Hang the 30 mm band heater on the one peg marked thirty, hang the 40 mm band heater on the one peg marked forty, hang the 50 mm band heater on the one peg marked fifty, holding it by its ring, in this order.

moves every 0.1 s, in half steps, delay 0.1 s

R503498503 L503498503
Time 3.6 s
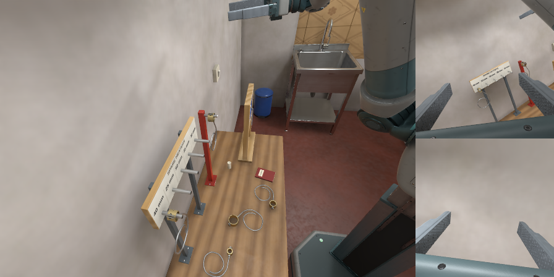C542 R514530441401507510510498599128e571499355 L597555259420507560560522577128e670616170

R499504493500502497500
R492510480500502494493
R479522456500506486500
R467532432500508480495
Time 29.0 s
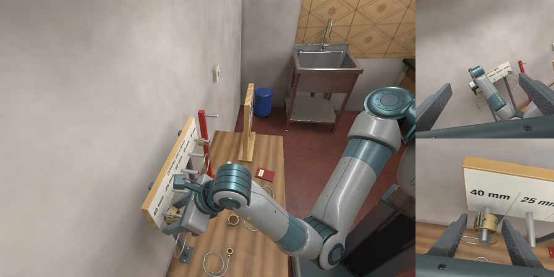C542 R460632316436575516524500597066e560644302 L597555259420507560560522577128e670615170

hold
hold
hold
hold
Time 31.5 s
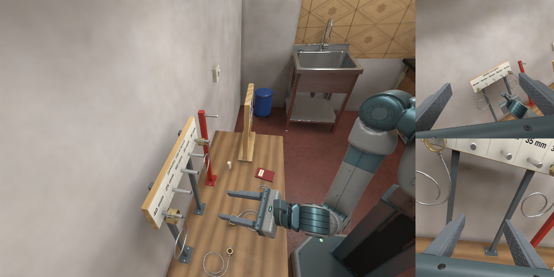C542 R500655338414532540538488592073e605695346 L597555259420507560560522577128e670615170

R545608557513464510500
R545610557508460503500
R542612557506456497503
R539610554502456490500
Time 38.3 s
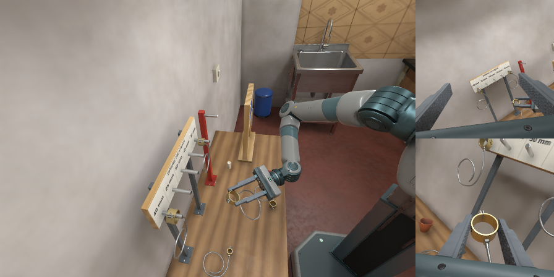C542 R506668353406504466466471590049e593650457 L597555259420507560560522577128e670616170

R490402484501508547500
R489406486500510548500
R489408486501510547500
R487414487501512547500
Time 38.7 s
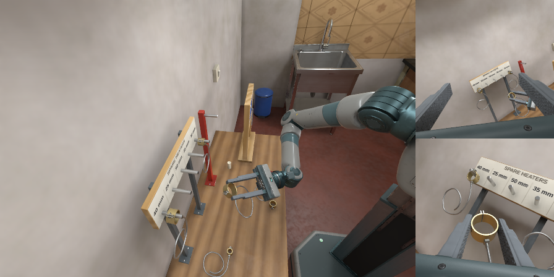C542 R504651350407477471480463591049e595659450 L597555259420507560560522577128e670616170

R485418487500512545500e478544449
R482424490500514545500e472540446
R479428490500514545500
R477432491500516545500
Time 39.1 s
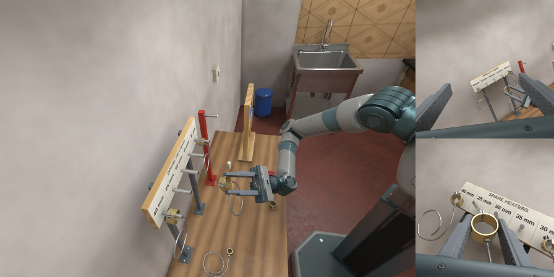C542 R500637347415452478499460592049e592667441 L597555259420507560560522577128e670616170

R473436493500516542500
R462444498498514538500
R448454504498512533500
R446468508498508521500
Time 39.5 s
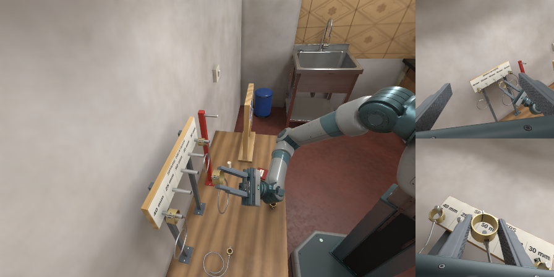C542 R494626346428432486517463591049e585673431 L597555259420507560560522577128e670616170

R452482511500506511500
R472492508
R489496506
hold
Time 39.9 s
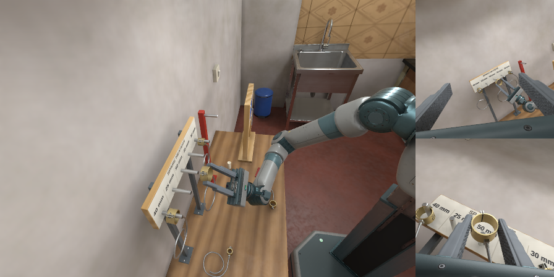C542 R486623347433427489523465591049e578672427 L597555259420507560560522577128e670616170

hold
hold
hold
R491498503
R482498507
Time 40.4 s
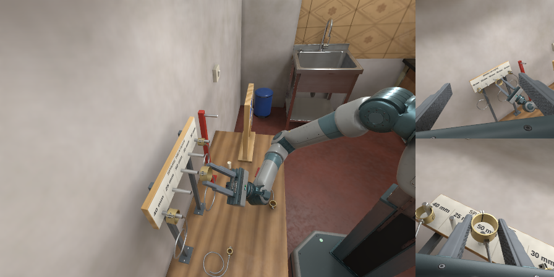C542 R486623347433427489523465591049e578672427 L597555259420507560560522577128e670616170

R469498511
R462502512
R459502512
R459504512
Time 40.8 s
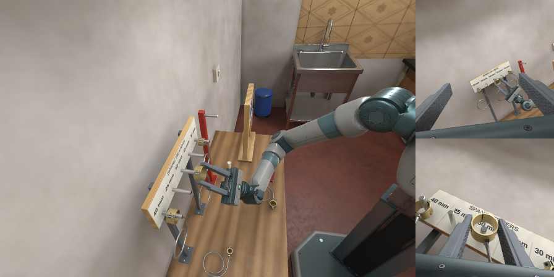C542 R480624349433427489523465591049e576671426 L597555259420507560560522577128e670616170

R460504511
R463506511
R473512510
R484514507
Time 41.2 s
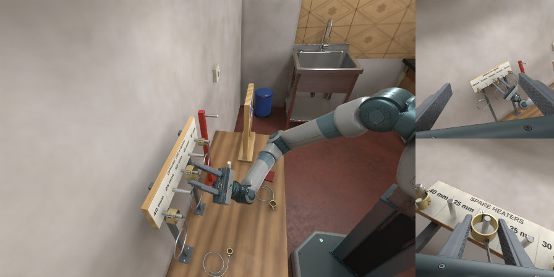C542 R473625351433427489523465591049e572670425 L597555259420507560560522577128e670616170

R494510503
hold
R503500500
hold
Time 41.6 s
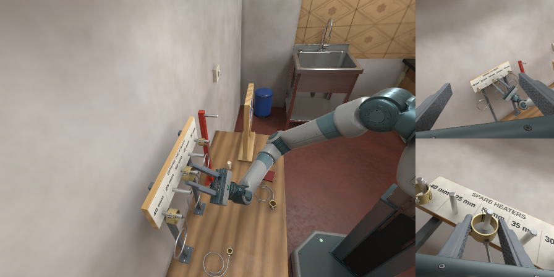C542 R471627351433427489523465591049e572670424 L597555259420507560560522577128e670615170

hold
hold
R503500500500500500527
hold
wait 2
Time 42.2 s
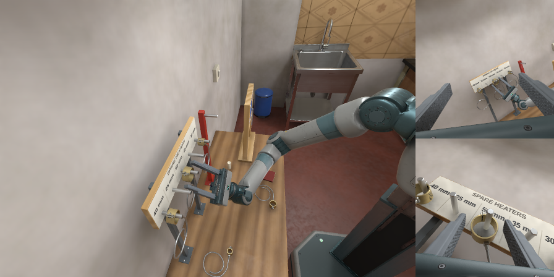C542 R471627351433427489523465591076e572670424 L597555259420507560560522577128e670616170

hold
hold
hold
hold
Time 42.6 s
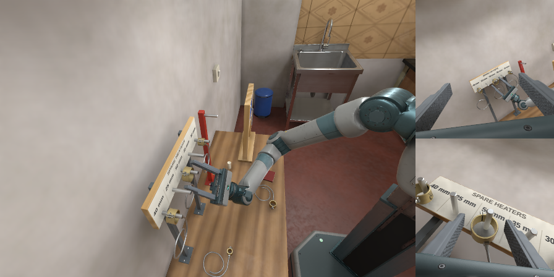C542 R471627351433427489523465591076e572670424 L597555259420507560560522577128e670616170

R511508503
R524520504e508502506
R541540507
R555552508
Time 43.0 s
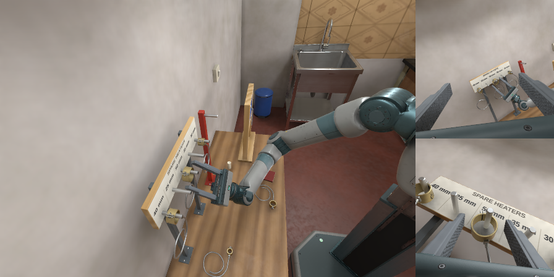C542 R473629352433427489523465591076e573670424 L597555259420507560560522577128e670616170

R571562509
R579564506
R585558501
R582548498
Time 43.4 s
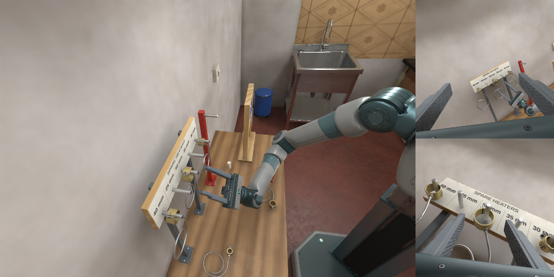C542 R484639353433427489523465591076e580673427 L597555259420507560560522577128e670616170

R568534498
R550522499
R528512500
hold
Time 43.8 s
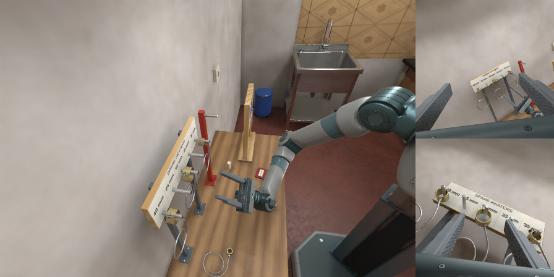C542 R496647353433427489523465591076e588676429 L597555259420507560560522577128e670616170

hold
hold
hold
hold
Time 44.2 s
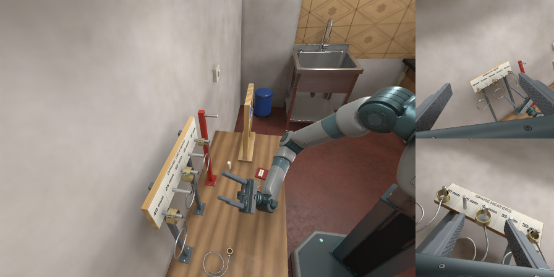C542 R497647353433427489523465591076e589676429 L597555259420507560560522577128e670616170

hold
hold
hold
hold
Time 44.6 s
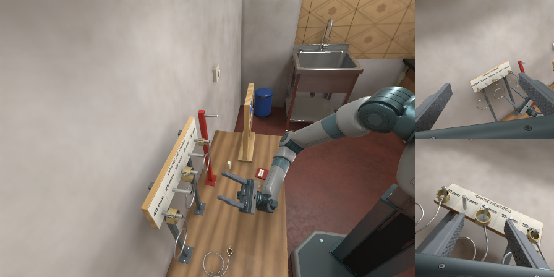C542 R497647353433427489523465591076e589676429 L597555259420507560560522577128e670616170

hold
hold
hold
hold
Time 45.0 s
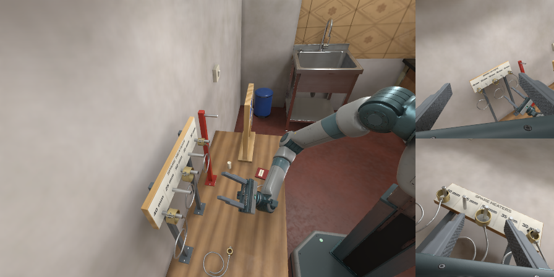C542 R497647353433427489523465591076e589676429 L597555259420507560560522577128e670616170

done
